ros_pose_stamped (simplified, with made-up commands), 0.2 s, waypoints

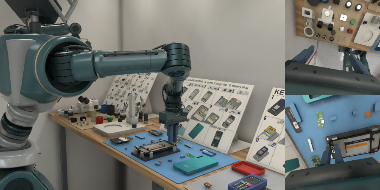R 482 -215 46, 0 0 -100, -100 1 0, 13. L 365 430 295, 0 0 -100, 0 -100 0, 110. Base. Camera -278 -1026 415, 59 79 -17, 80 -60 1
right_pose: {position: {x: 0.4822, y: -0.2154, z: 0.0456}, orientation: {x: -0.703, y: 0.711, z: -0.001, w: 0.002}}
right_gripper: {position: 0.0128}
left_pose: {position: {x: 0.3654, y: 0.4300, z: 0.2954}, orientation: {x: -1.000, y: -0.001, z: 0.000, w: 0.000}}
left_gripper: {position: 0.1100}
base: {forward: 0.0000, left: 0.0000, turn_left: 0.000}

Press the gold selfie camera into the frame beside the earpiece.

right_pose: {position: {x: 0.4804, y: -0.2136, z: 0.0465}, orientation: {x: -0.703, y: 0.711, z: -0.011, w: 0.011}}
right_gripper: {position: 0.0000}
base: {forward: 0.0000, left: 0.0001, turn_left: 0.000}
